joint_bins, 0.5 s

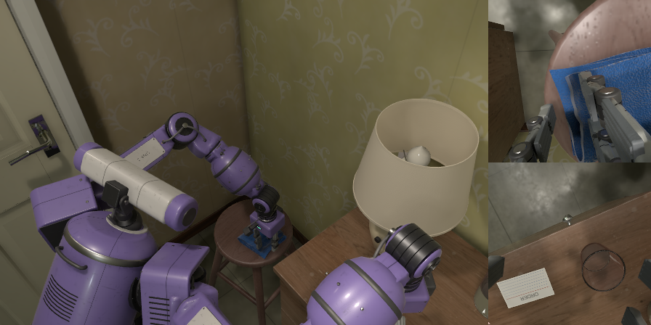R joints 103 146 -51 88 -58 112 -145, 333 -590 1004, -3 4 -100, 77 64 0, 128. L joints 135 30 -117 87 97 -51 78, 593 -97 502, 1 -1 -100, 9 100 -1, 34. Torso joints 155. Camera -132 -687 1947, 50 46 -74, 62 -78 -7

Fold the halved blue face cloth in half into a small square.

128 128 128 128 128 128 128 255 126 127 128 127 126 129 128 68 128
